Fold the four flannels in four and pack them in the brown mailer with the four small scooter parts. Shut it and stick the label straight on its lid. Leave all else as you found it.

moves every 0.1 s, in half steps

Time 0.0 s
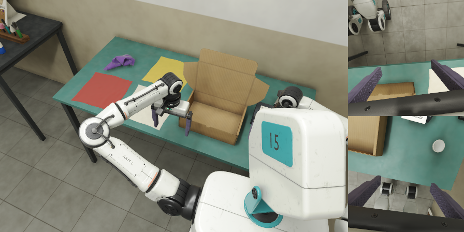C550 R597712392500600500594500467128e653656344 L498709406500600500406500534128e441647357

hold
B500500502
B500500507
B500500515
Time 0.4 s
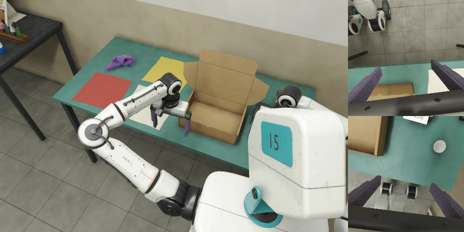C550 R595712393500600500595500468128e653656345 L496709405500600500405500532128e440647356

B500500523
L498500500 B500500530
B500500537
R498500500 B500500543
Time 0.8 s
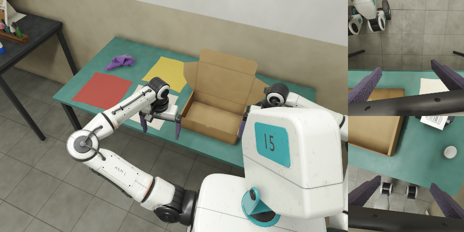C550 R585712397500600500597500477128e648656354 L485709399500600500403500523128e435647346

B500500549
B500500555
L498500500 B500500561
R498500501 B500500566
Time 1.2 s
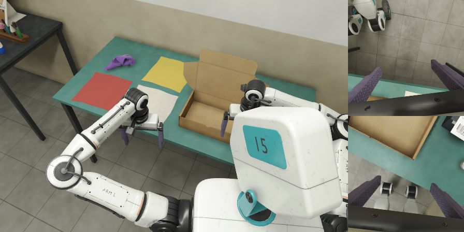C550 R566712400500600500600500495128e636656369 L467709385500600500400500505128e427647325

B500500571
R500500500 B500500574
L500500498 B500500577
B500500579
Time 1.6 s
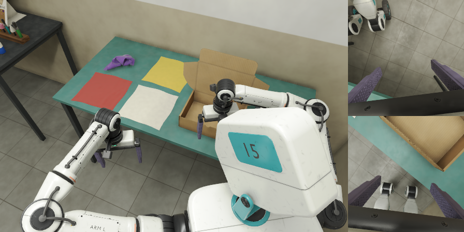C550 R541712400500600500598500518128e616656385 L448709363500600500402500483128e423648296

B500500581
B500500583
B500500584
B500500583
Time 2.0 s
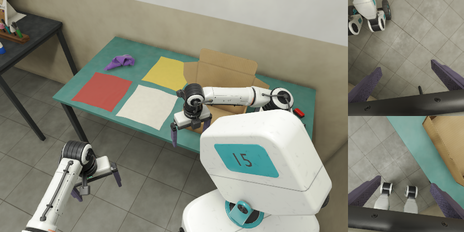C550 R513712394500600500591500542128e591656398 L433709334500600500409500458128e426648263

B500500582
B500500580
B500500578
B500500576
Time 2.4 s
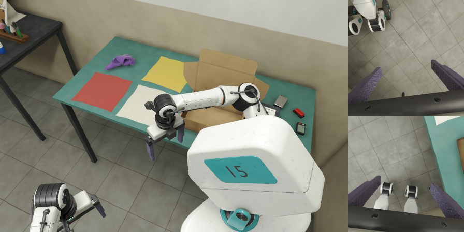C550 R490712381500600500578500562128e564656404 L427709303500600500422500438128e436648233

B500500572
B500500568
B500500563
B500500558
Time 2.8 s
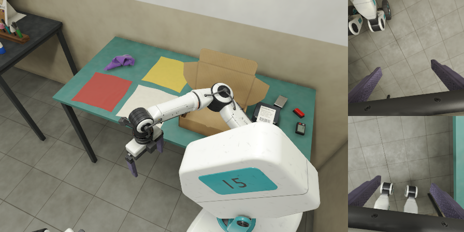C550 R473712366500600500564500577128e540656403 L427709277500600500436500423128e451648209

B500500552
L500500502 B500500547
B500500540
B500500533
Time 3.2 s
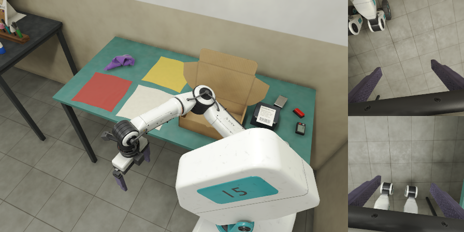C550 R464712354500600500553500585128e524656400 L430709260500600500447500415128e464647196

B500500526
R501500502 B500500519
B500500511
L500500502
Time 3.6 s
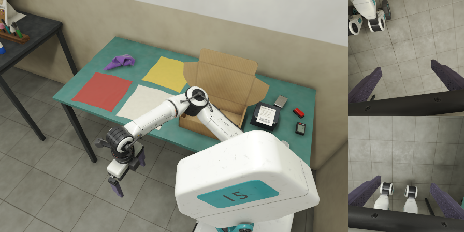C550 R461712350500600500548500587128e517656398 L431709254500600500451500413128e470647190

B504500500
B510500500
B518500500
B525500500
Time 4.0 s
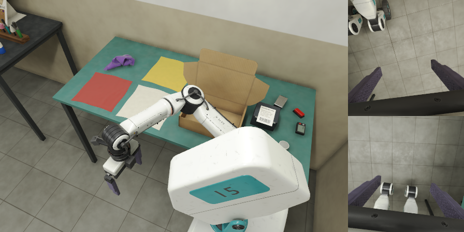C550 R456712353500600500549500587128e514656400 L427709257500600500451500413128e467647193

B531500500
B537500500
B543500500
B548500500
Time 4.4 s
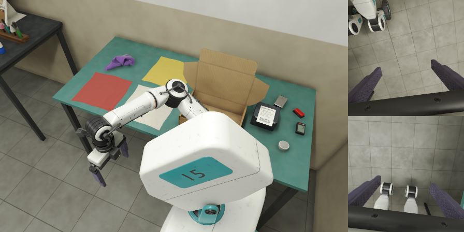C550 R441712361500600500549500587128e500656408 L412709266500600500451500413128e453647200

B553500500
B558500500
B562500500
B565500500
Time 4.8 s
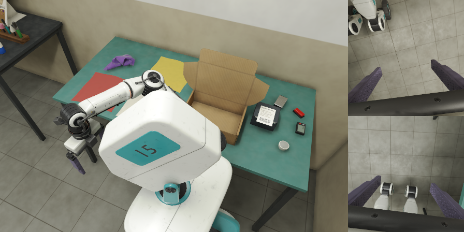C550 R418712374500600500549500587128e478656420 L389709278500600500451500413128e431647212

B567500500
B569500500
B571500500
B572500500
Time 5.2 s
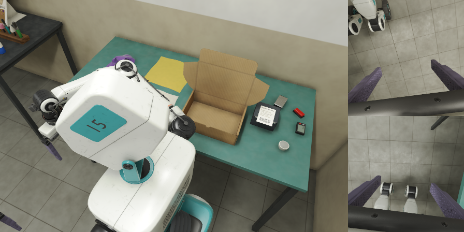C550 R392712389500600500549500587128e452656435 L362709293500600500451500413128e404647227

B572500500
B571500500
B570500500
B569500500
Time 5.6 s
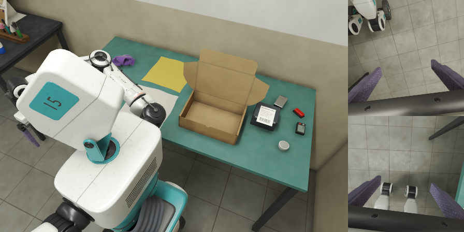C550 R364712404500600500549500587128e424656450 L335709308500600500451500413128e377647242

B566500500
B562500500
B558500500
B554500499
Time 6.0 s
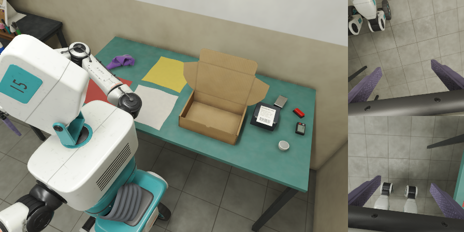C550 R341712417500600500549500587128e400656464 L311709321500600500451500413128e353647256

B550500499
B544500500
B538500501
B532500500
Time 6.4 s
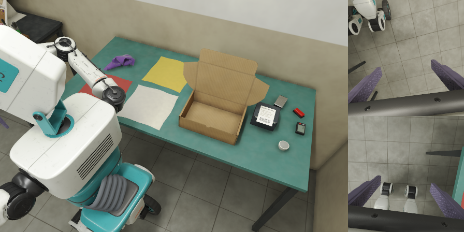C550 R325712426500600500549500587128e383656473 L295709331500600500451500413128e335647266

B526500500
B520500500
B513500500
hold
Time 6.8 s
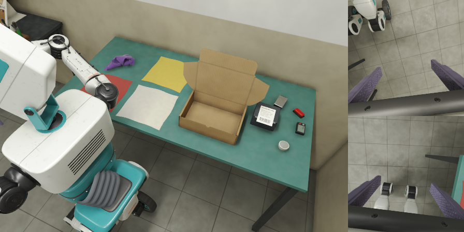C550 R318712430500600500549500587128e375656478 L288710334500600500451500413128e327647270

B501500497
B501500491
B502500484
B503500477
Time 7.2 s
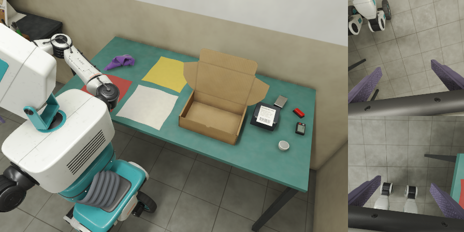C550 R320712433500600500552500586128e377656479 L287709339500600500448500414128e324647273

R501500502 L500500502 B504500470
B505500464
B506500457
B506499451
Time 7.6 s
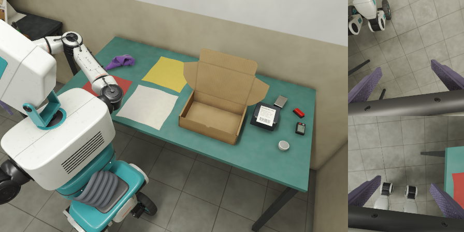C550 R326712445500600500561500579128e387656483 L282709355500600500439500421128e312647284

B507499445
L501498502 B508500440
B508500435
R500500500 B508499431
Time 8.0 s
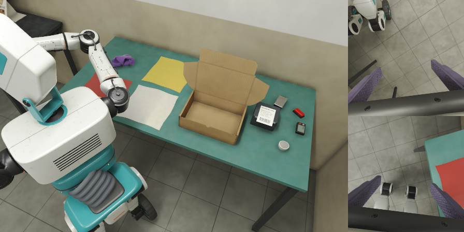C550 R339712461500600500575500566128e406656487 L279709382500600500425500434128e296646305

B509499427
B510499424
B510500421
B510500419
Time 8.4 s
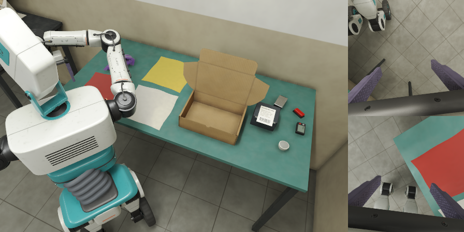C550 R358712478500600500588500547128e429656488 L281709415500600500412500453128e280646336

R502500500 B510499417
L500500502 B510499417
B510499417
B511499417
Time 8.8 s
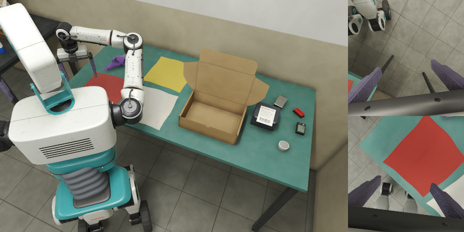C550 R384712491500600500597500523128e455656482 L293709449500600500403500477128e272646372

B511499418
B510499419
B509499422
B509500425
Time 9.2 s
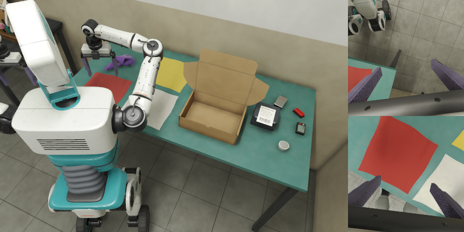C550 R411712496500600500600500499128e477656471 L312709478500600500400500502128e273646409

B509500428
B509499432
L500500498 B508499437
B507500442
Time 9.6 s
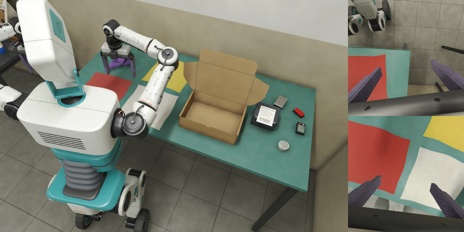C550 R433712496500600500598500478128e494656457 L333709497500600500402500522128e281646439

R498500500 B506500447
B506500453
B506500459
L498500500 B505500465
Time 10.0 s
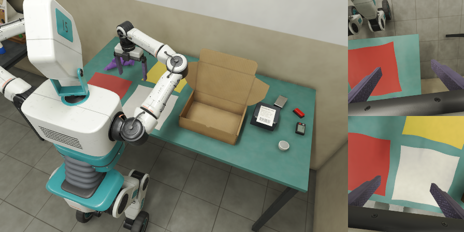C550 R448712493500600500594500465128e503656445 L349709508500600500406500535128e290646459

R498500500 B503500472
B502500479
R498498500 B502500487
L498500500 B501500494
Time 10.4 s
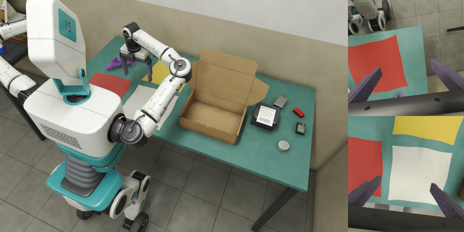C550 R454712491500600500592500460128e507656440 L356709512500600500408500540128e295647467

R500500502
hold
hold
hold
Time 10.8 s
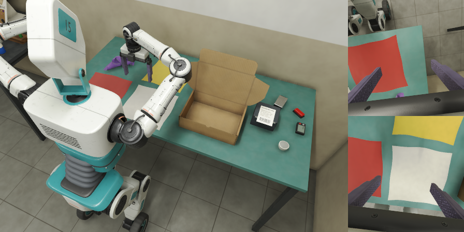C550 R453712492500600500592500460128e507656440 L355709512500600500408500540128e295647467

R506510485500516500492
R512520468500532500484
R515524462500536500500
R515522462500536500484
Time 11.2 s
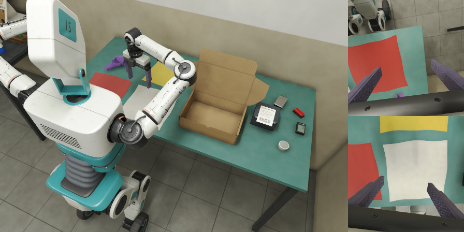C550 R456716485500600500581500441104e511657436 L355709512500600500408500540128e295647467

R515522464500538500500
R515522462500538500492
R515524462498538501500
R515524464498536501492
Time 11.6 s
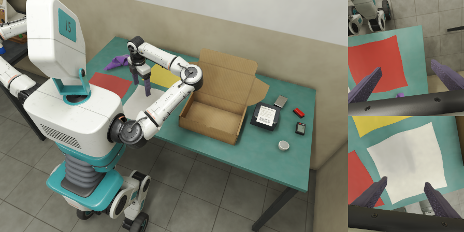C550 R459721477500600500560500420088e517658431 L355709512500600500408500540128e295647467

R513524464500536500500
R515522462500538500492e521496472
R515522462500538500500
R515522464498536500492
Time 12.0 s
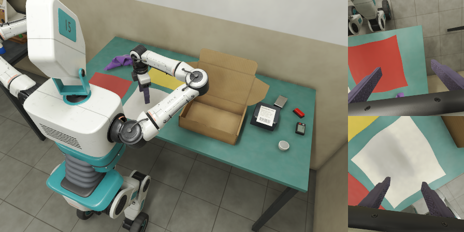C550 R462726469500600501536500407072e522658425 L355709512500600500408500540128e295647467

R515524464498536500500
R515524464500536500492
R513522462500538500500
R513522462500538500492
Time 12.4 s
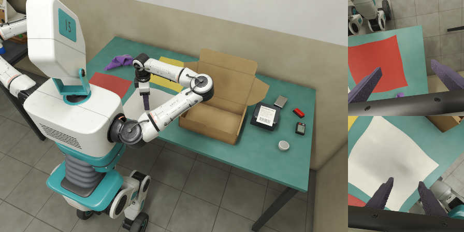C550 R465731461500600500508500400056e527660419 L355709512500600500408500540128e295647467

R515524464500536500500
R515524464500536500492
R515522462498538500500
R515522462498538500492e515504471
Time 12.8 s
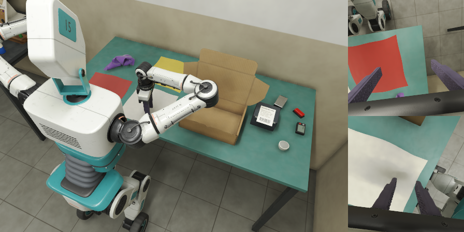C550 R469737453500600500480500402040e531662413 L355709512500600500408500540128e295647467

R515524464500536500500e516504467
R512522466500534500500e516504469
R507512479500522500500e510506482
R502504492e503502495
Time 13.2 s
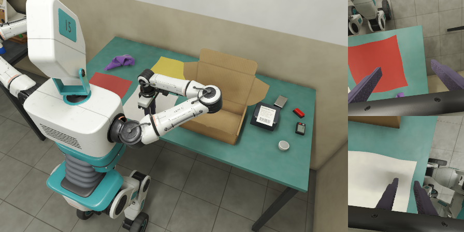C550 R471740447500600501460501408040e534663407 L355709512500600500408500540128e295647467

hold
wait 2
L498500500
L496502501500498498500
L492506500499498496500
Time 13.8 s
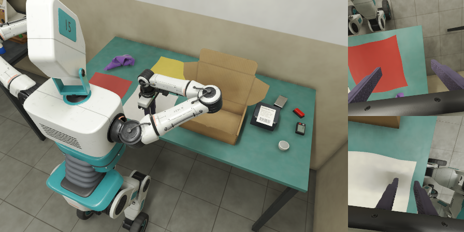C550 R471740447500600500461500408040e534663407 L355709512500600500408500540128e295648467

L488510499498496493500e484520490
L486512499498496491500e480524487
L486516499496496489500e475532486
L486522497497496487500e472544487
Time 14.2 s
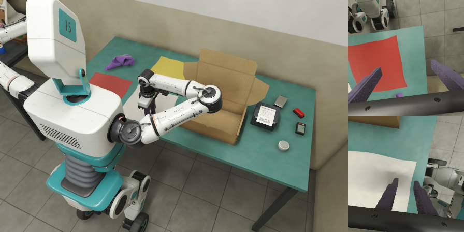C550 R471740447500600500461500408040e534663407 L352712512507600498407507537128e290653465

L491528496495496485500e472554489
R500500500 L498532493494498482500e475560492
L508536494493500480500e479566495
L521540491493504478500e485574501
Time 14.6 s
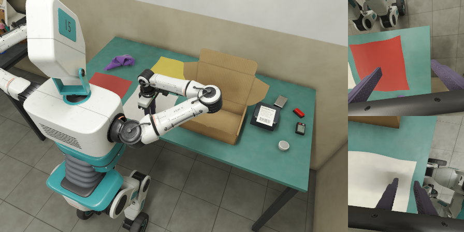C550 R471740447500600500461500408040e534662407 L352719510521598494409522535128e285667463

L534542488493508478500
L549542485493512478500e503584515
L566540483493518476500e510584525
L583536481493522476500e523586534
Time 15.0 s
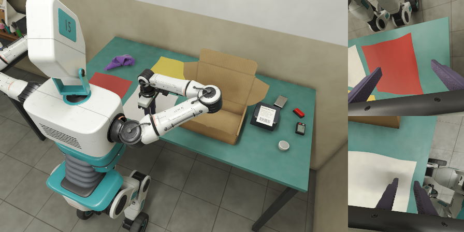C550 R471740447500600500461500408040e534663407 L362728507537592486418540541128e285685466

L598528476495528476500e540582549
L608522468499534479500e553572556
L614512461502538482500e562560560
L618504454504542482500e573546565
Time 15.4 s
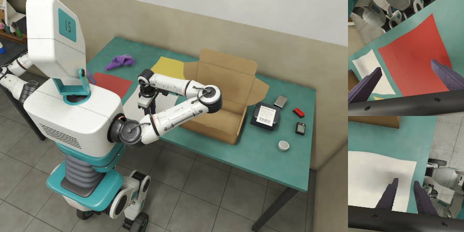C550 R471740447500600500461500408040e534662407 L385733501546585474438552559128e296702478

L617498448508546485500e583532567
L610492442511548490500e592514569
L602490436514548493500e595496566
L591492435517548496500e597488558
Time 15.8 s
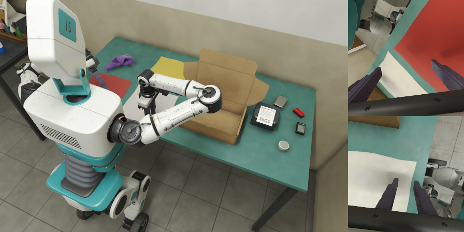C550 R471740447500600500461500408040e533663407 L410732488541584464467550580128e316706494

L579492435520548501500e600470555
L565496435524548504500e598458546
L551500440525546506500e592452536
L539504448527542506500e586450527
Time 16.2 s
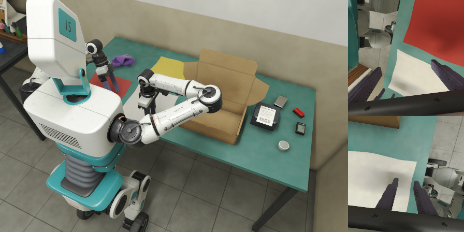C550 R471740447500600500461500408040e533662407 L425731474525591467499534594128e338697504

L529508457527538508500e580446519
L520512466526534510500e573444511
L514512477526530510500e569442504
L508512483524526510500e556444499
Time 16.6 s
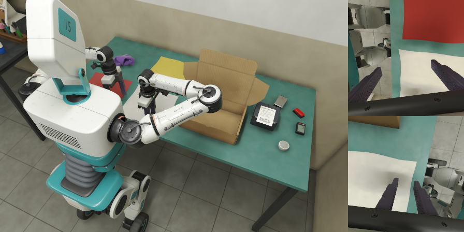C550 R471740447500600500461500408040e534662407 L429733467511598482523515596128e355685507

L503512488522522509500e550452496
L501510494519518509500e543462494
L499508498515516508500e535466492
L498506500511512507500e524472493
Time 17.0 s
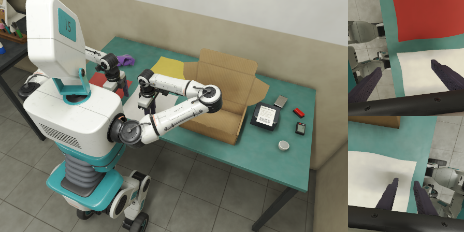C550 R471740447500600500461500408040e534662407 L430736465502600496536503593128e364676506

L498504500507506504500
L500502500504502501500
hold
hold
